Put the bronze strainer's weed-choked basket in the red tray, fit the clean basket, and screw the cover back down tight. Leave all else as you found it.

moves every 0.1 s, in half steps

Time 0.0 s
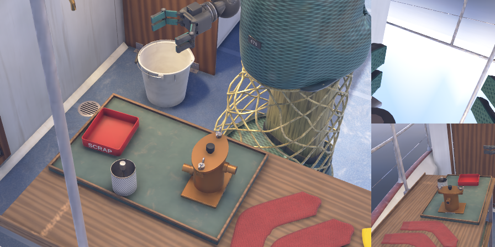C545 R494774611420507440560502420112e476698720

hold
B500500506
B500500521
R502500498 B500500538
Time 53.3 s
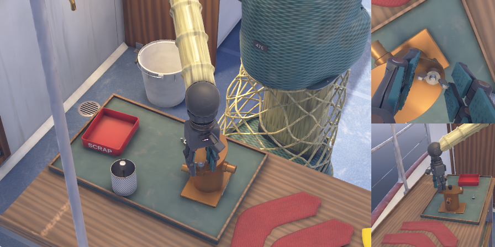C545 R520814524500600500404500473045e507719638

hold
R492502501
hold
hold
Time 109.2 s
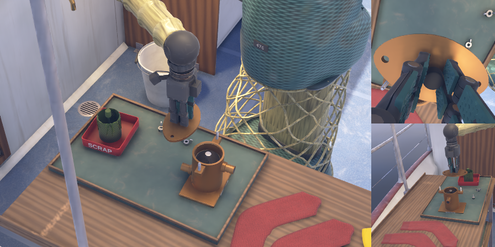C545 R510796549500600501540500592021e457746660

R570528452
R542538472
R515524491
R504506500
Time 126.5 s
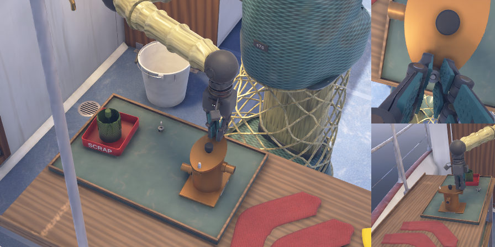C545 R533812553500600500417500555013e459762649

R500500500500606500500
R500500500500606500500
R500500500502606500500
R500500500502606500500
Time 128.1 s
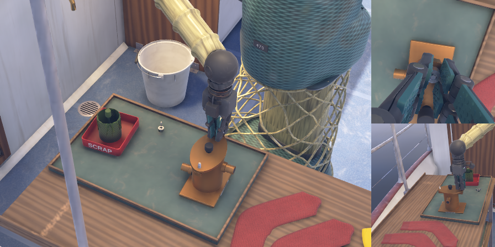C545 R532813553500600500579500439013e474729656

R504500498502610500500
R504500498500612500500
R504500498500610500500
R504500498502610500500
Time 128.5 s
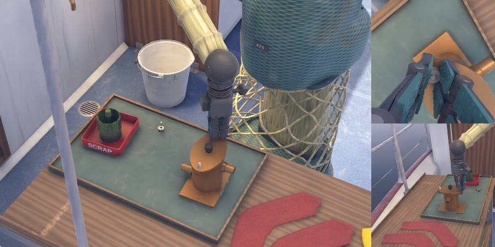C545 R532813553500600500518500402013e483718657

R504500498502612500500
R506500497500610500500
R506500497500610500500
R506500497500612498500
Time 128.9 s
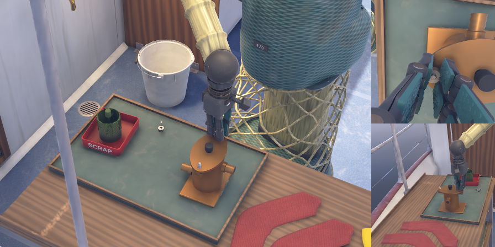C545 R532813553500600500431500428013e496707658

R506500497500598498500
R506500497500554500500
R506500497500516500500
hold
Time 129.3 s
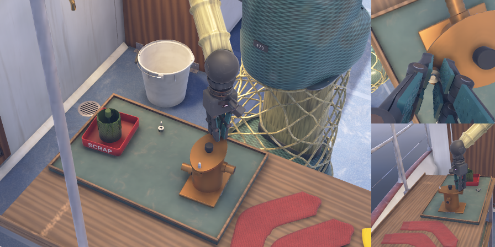C545 R532813554500600500410500457013e505702659

hold
R506500497500500498532
hold
R504500498500498500500
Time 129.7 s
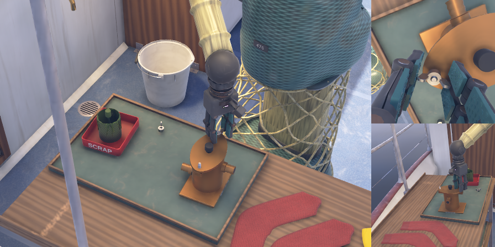C545 R533813553500600500410500457036e505702659

hold
R500500500500486500500
R500500502500444500500
R498500500500406500500
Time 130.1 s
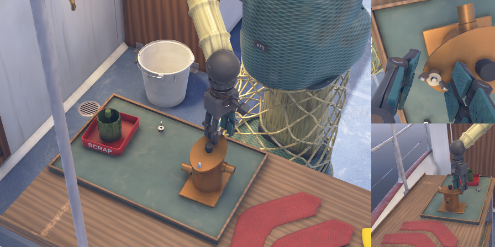C545 R533813553500600500426500433045e502704658

R496500500500390500500
R498500500498390500500
R502500500498390502500
R500500502498390502500
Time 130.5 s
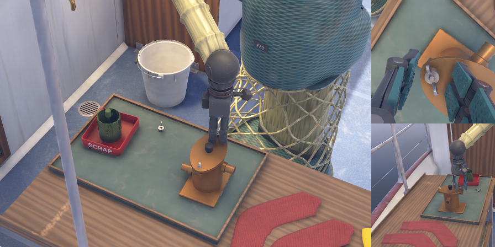C545 R533813553500600500500500400045e487715658

R500502500500388500500
R498500500500390500500
R500500500500390500500
R500500502498390500500
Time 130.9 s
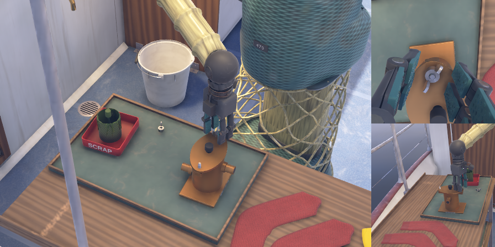C545 R533813553500600500574500433045e476726656

R500502500498388500500
R500500500498390502500
R502500500500392502500
R502500500500394502500
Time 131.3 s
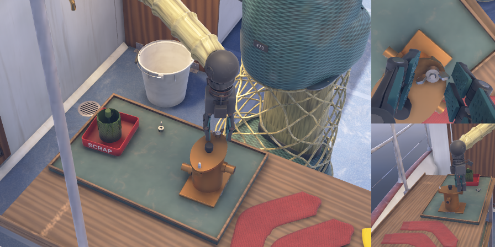C545 R533813553500600500600500509045e469736654

R498502500500396500500
R498500500500394500500
R500500500500394500500
R502500500498394500500
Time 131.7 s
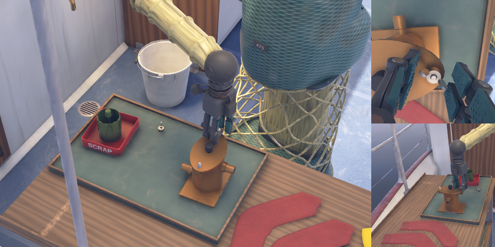C545 R533812553500600500563500578045e464745653

R502500500498394500500
R500500502500394502500
R500502502500396502500
R500500500500394500500
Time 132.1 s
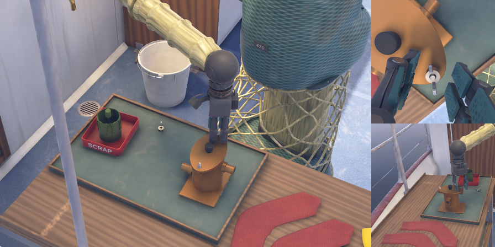C545 R533813553500600500489500599045e461753651

R500500500500394500500
R500500500500396500500
R502500500500394500500
R500500500498394500500
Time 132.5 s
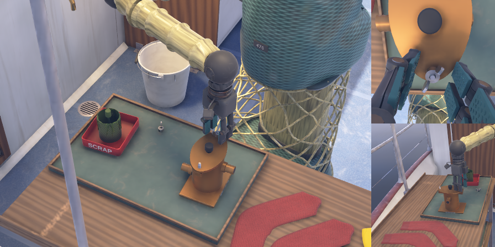C545 R533812553500600500421500561045e459760650

R500500500498396500500
R498500500498394502500e493532493
R500500500500396502500
R500502500500398500500
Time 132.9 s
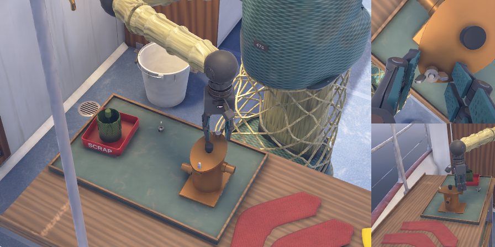C545 R533812553500600500401500487045e458766648

R502500500500410500500
R500500500500448500500
hold
R502500500
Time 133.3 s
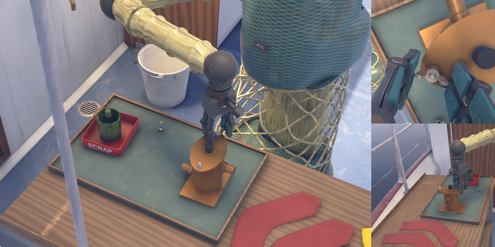C545 R533812553500600500410500456045e458769647

hold
hold
R500500500500500500460
R500500500500500500460
R500500500500500500460
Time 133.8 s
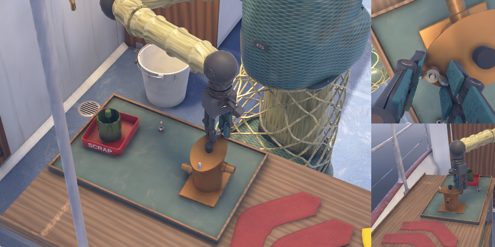C545 R533812553500600500410500456019e458769647

hold
R500500500500502500500
R500500500500530500500
R500500500500570500500
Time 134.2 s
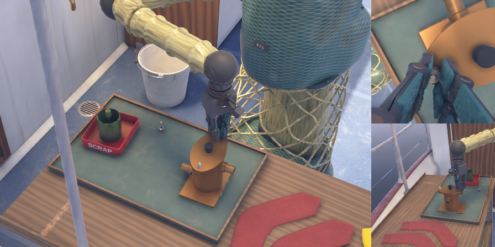C545 R533812553500600500409501459013e458768648

R500500500500596500500e501484506
R500500500500604500500
R500500500502604500500
R500500500502606500500
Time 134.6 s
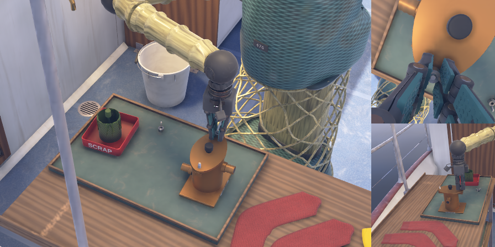C545 R533812553500600500407500537013e459764649

R500500500502606500500
R500500500502606500500
R500500500502606500500e507474505
R500500500500606500500
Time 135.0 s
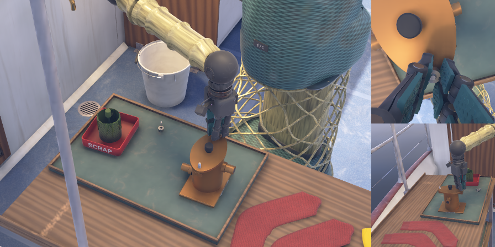C545 R533813553500600500463500593013e460757650

R500500500500606500500
R500500500502606500500
R500500500502606500500
R500500500502606500500
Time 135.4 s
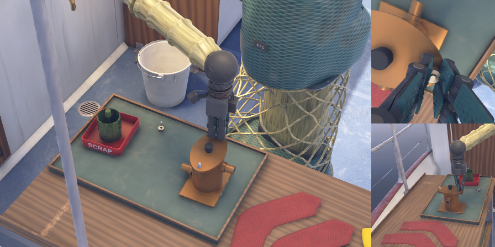C545 R533813553500600500540500591013e462749652

R500500500500604500500
R500500500502606500500
R502500500502606500500e517466507
R502500500502606500500
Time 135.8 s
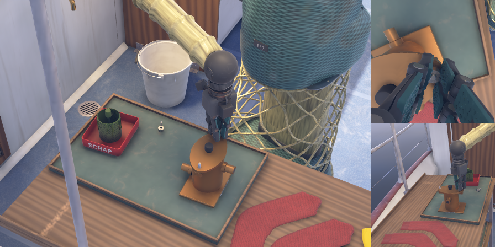C545 R533813553500600500594500535013e466741654

R502500500500606500500
R502500500500608500500
R502500500502608500500
R502500500502610500500
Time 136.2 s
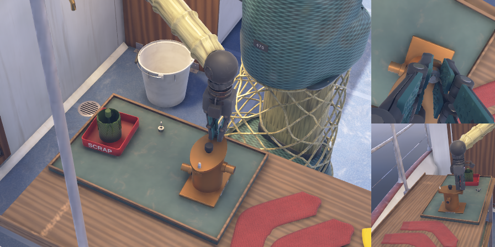C545 R533813553500600500590500456013e471732655

R502500500502610500500
R504500500502612500500
R504500498502610500500
R504500498502610500500
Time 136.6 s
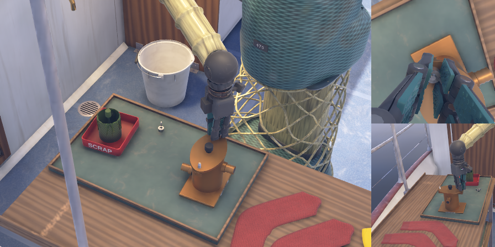C545 R532813553500600500538500407013e480721657

R504500498500612500500
R504500498500612500500
R506500497500612500500
R506500497502610500500
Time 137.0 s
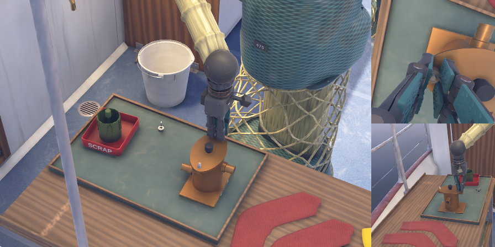C545 R532813553500600500447500415013e492710658

R506500497502610500500
R506500497500576500500
R506500497500532500500
hold
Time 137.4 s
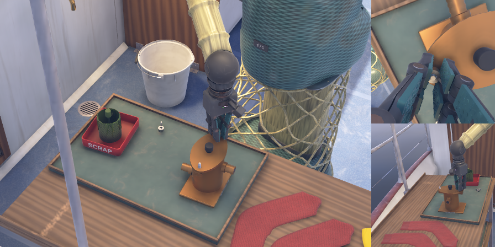C545 R532813553500600500410500456013e502704658

hold
R504500498500498500532
hold
hold
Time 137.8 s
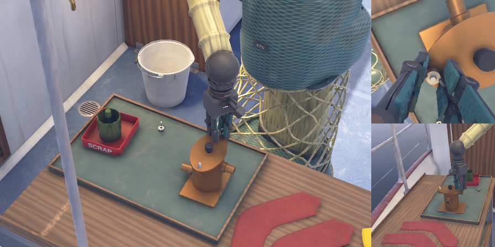C545 R533813553500600500410500456034e503704658

R502498500
R500498500500486500500
R500500500500444500500
R500500500498406500500
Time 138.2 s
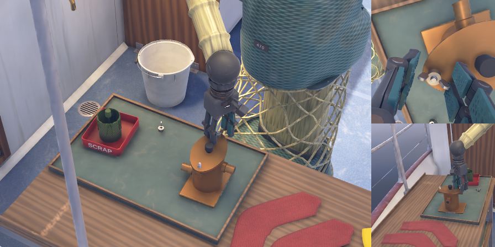C545 R533813553500600500420500440045e499706658

R498500500498392500500
R498500502500390500500
R500500502500390500500
R500502500498390500500
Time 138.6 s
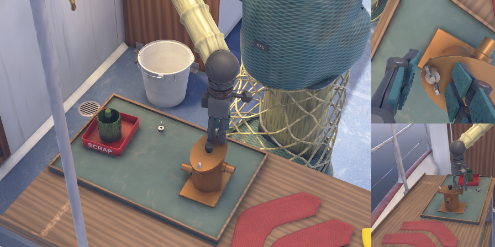C545 R533813553500600500490500401045e485716657

R498500500498390500500
R500500500500390502500
R500500500500390502500
R502502500498388500500
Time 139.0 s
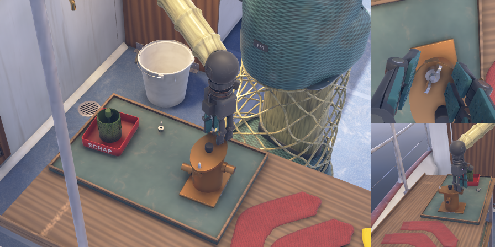C545 R533813553500600500567500426045e475727656

R500500500498390500500
R498500500500390500500
R500500500500392500500
R502502500500394500500
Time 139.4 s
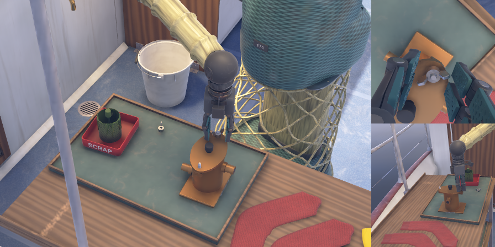C545 R533813553500600500600500499045e468738654

R500500502498394502500
R500500500498394502500
R500500500500396500500
R500502500500394500500
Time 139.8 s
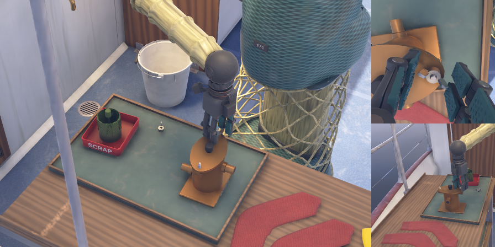C545 R533813553500600500570500571045e463747652

R500502500500394500500
R502500500500394500500
R500498500498396500500
R500500500498396500500
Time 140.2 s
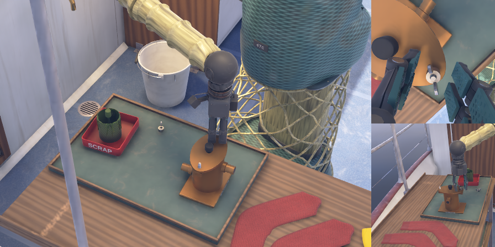C545 R533813553500600500498500600045e461754651

R500500500498394502500
R502502500500396502500
R500500500500396502500
R500500502500394500500e491536493
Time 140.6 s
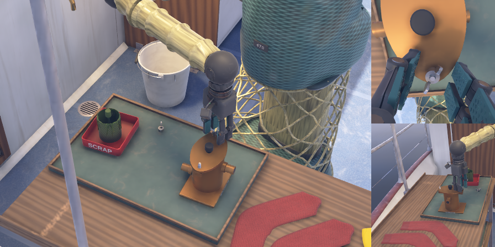C545 R533813553500600500428500569045e459761649

R500500502500394500500
R500500500500394500500
R500500500498396500500
R502500500498398500500
